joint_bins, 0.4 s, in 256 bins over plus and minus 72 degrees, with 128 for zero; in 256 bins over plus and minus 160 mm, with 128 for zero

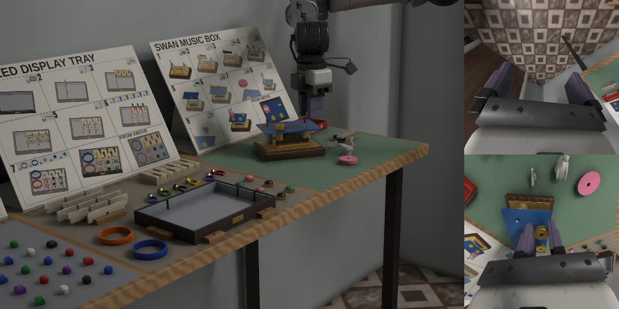R joints 44 81 -53 91 83 -82 -117, 434 -585 107, 0 0 -100, 81 58 -1, 24. L joints 88 10 -82 91 88 -97 81, 497 -48 232, 0 0 -100, 0 -100 0, 94. Torso joints 367. Base. Camera 1998 -544 479, -95 -14 -29, -14 99 -3

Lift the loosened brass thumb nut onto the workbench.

120 132 127 146 126 136 215 0 128 128 128 128 128 128 128 255 128 128 128 128
